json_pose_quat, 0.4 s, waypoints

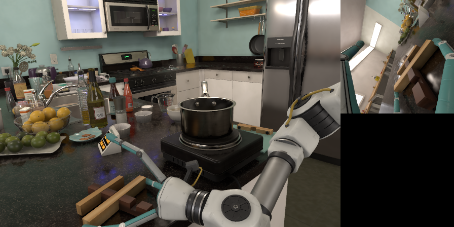R 587 197 71, 94 34 -2, -2 0 -100, 175, tips 0 -108 192, 100 54 190, -99 55 190. Base. Camera 100 393 371, 76 -58 -28, -62 -79 -5
{"arm": {"position": [0.587, 0.197, 0.071], "rotation": [0.575, -0.583, 0.411, -0.400], "gripper": 0.175, "thumb": [0.000, -0.108, 0.192], "index": [0.100, 0.054, 0.190], "middle": [-0.099, 0.055, 0.190]}, "base": [0.000, 0.000, 0.000]}

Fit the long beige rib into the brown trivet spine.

{"arm": {"position": [0.588, 0.197, 0.074], "rotation": [0.574, -0.585, 0.411, -0.400], "thumb": [0.000, -0.108, 0.193], "index": [0.044, 0.053, 0.202], "middle": [-0.044, 0.053, 0.202]}}
